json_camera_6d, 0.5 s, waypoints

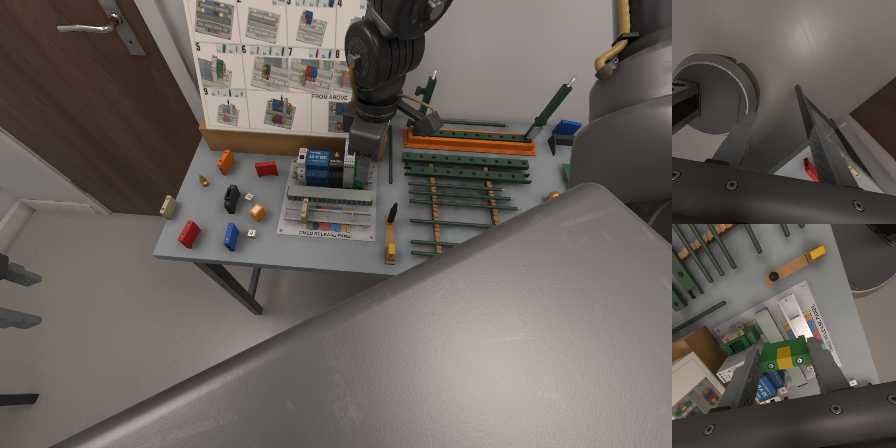R 58 -111 532, 0 48 88, -32 83 -46, 49. L -442 108 415, 0 49 87, -44 -78 44, 57. Base. Camera 1390, 0 -48 -88
{"right": {"position": [0.058, -0.111, 0.532], "rotation": [0.946, 0.282, -0.157, -0.323, 0.829, -0.457], "gripper": 0.049}, "left": {"position": [-0.442, 0.108, 0.415], "rotation": [-0.897, 0.386, -0.215, -0.442, -0.782, 0.438], "gripper": 0.057}, "base": [0.000, 0.000, 0.000]}

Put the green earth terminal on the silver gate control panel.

{"right": {"position": [0.058, -0.111, 0.531], "rotation": [0.947, 0.280, -0.157, -0.321, 0.830, -0.457], "gripper": 0.036}, "left": {"position": [-0.442, 0.107, 0.415], "rotation": [-0.897, 0.386, -0.216, -0.442, -0.782, 0.438], "gripper": 0.057}, "base": [0.000, 0.000, 0.178]}
